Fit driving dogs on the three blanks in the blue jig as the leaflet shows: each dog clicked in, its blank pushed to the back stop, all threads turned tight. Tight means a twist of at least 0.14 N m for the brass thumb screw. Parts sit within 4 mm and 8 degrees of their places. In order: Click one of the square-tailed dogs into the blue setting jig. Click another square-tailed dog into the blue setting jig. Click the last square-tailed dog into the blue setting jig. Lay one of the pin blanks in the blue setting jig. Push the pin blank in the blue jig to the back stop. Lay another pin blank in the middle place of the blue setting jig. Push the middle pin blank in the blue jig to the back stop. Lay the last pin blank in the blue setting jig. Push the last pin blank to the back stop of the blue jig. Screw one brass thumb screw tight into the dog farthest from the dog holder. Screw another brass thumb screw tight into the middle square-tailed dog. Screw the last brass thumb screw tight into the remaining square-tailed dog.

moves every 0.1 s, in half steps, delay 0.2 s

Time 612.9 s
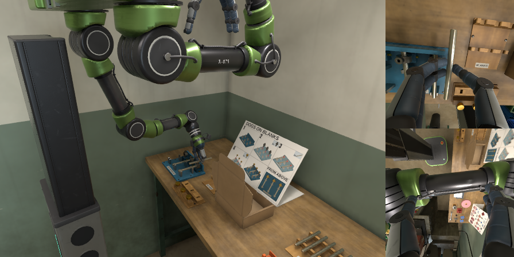C523 R511502426500600500580500560126t500425646i512574647m488574647e550526455 L508672555515599503548496412006t500512645i512488647m488488646e430605508

L386496585504500505500
L386496585
L392502580504500502500
L404514569
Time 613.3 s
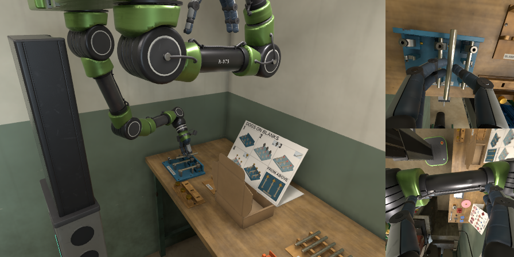C523 R511502426500600500580500560126t500425646i512574647m488574647e550526455 L489672569513599505548498412006t500512645i512488647m488488646e425605510

L427530552
L455542531
L478538514
L492524503
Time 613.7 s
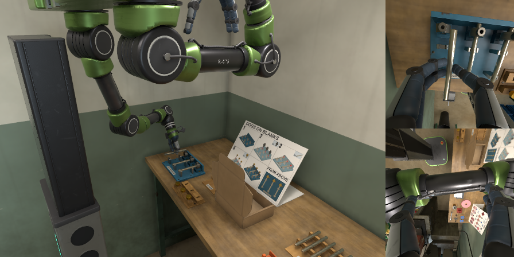C523 R511502426500600500580500560126t500425646i512574647m488574647e550526455 L472675582513599506548499412006t500512645i512488647m488488646e422604517

hold
L499502498501500502500
hold
hold
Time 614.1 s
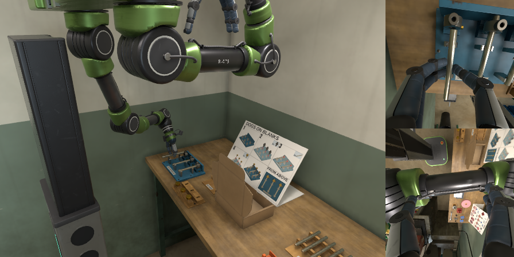C523 R511502426500600500580500560126t500425646i512574647m488574647e550526455 L470680583513599506548499412006t500512645i512488647m488488646e422603518

L499506498504500495500
L497514500506498491500
L497522500
L499522498
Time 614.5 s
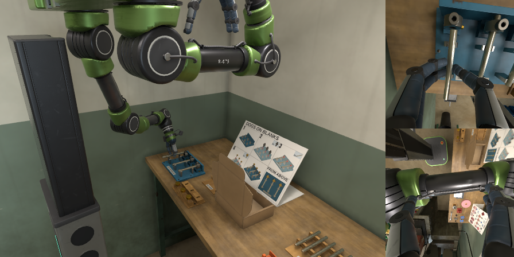C523 R511502426500600500580500560126t500425646i512574647m488574647e550526455 L470680584513599507548500412006t500512645i512488647m488488646e422604517

L500516497
hold
hold
hold
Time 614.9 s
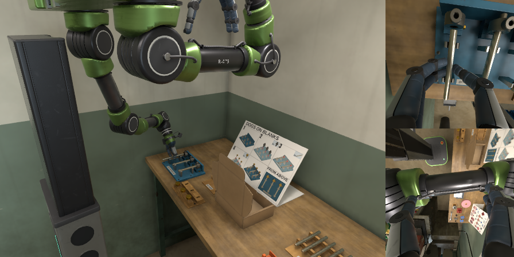C523 R511502426500600500580500560126t500425646i512574647m488574647e550526455 L470684584516598509549500413006t500512645i512488647m488488646e421604517

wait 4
L500498497
hold
hold
Lt500494498i500506498m500505499
Lt500501500i500501500m500501500
Lt500502500i500499500m500499500
Lt500503500i500497500m500497500
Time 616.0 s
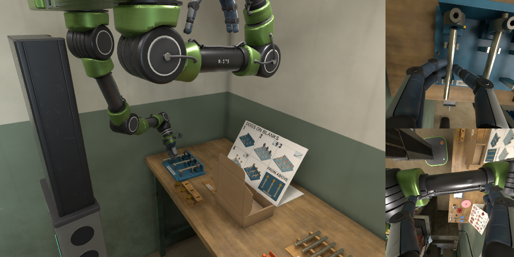C523 R511502426500600500580500560126t500425646i512574647m488574647e550526455 L470684584516598509549500413008t500512645i512488647m488488647e421604517

Lt500503500i500496500m500496500
Lt500503500i500496500m500496500
Lt500503500
Lt500503500
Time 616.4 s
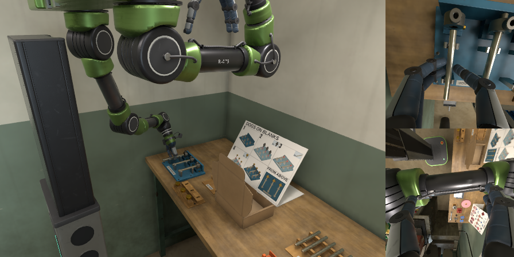C523 R511502426500600500580500560126t500425646i512574647m488574647e550526455 L470684584516598509549500413015t500516645i512484647m488484647e421604517

hold
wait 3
L496488495
L492468496
L472462489
